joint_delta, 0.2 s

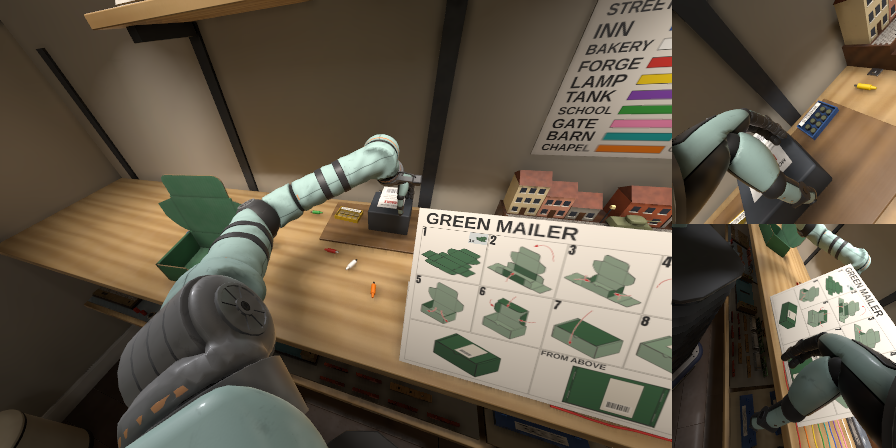R joints 64 97 -56 136 130 -56 -17, 342 -203 997, 0 0 -100, 18 98 0, 70, tips 13 -2 105, 18 81 105, 3 81 105. L joints 40 67 -17 98 79 -91 77, 570 397 971, 5 -15 -99, -93 -37 1, 66, tips 12 0 105, 18 -79 105, 3 -79 106. Torso joints 236. Base. Head 52 35. Camera 118 70 1370, 42 64 -64, 78 -62 -11

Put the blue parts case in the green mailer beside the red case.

R499501500500501501498501t500500500i500500500m500500500 L605421439393436470546499t500500500i500500500m500500500
